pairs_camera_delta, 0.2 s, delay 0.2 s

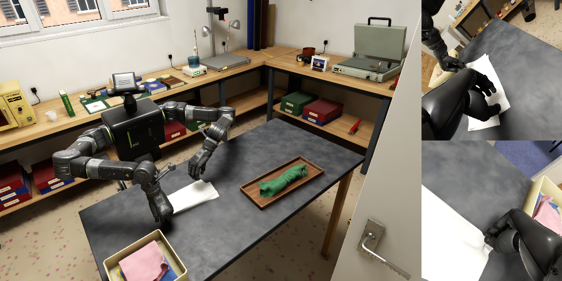R -179 301 1023, -6 63 78, 59 65 -48, 0, tips 19 44 124, 23 54 127, 8 49 126, -12 47 121, -27 49 109. L -60 157 1185, 5 85 53, 83 -33 46, 25, tips 15 -27 124, 21 -67 125, 4 -66 126, -13 -66 121, -28 -69 109. Base. Camera 823, -8 -84 -54

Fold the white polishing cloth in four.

R: position x=+0 y=+0 z=+0 rotation rx=+0.1 ry=+0.0 rz=-0.1 thumb thumb_x=+0 thumb_y=+32 thumb_z=-17 index index_x=-5 index_y=-25 index_z=-12 middle middle_x=-3 middle_y=-11 middle_z=-7 little little_x=+0 little_y=+0 little_z=+0 | L: position x=-2 y=+22 z=+10 rotation rx=+0.0 ry=+5.5 rz=+2.4 grip=-1 thumb thumb_x=+0 thumb_y=+0 thumb_z=+0 index index_x=+0 index_y=+0 index_z=+0 middle middle_x=+0 middle_y=+0 middle_z=+0 ring ring_x=+0 ring_y=+0 ring_z=+0 little little_x=+0 little_y=+0 little_z=+0 | base forward=+0 left=+0 turn_left=+0.0
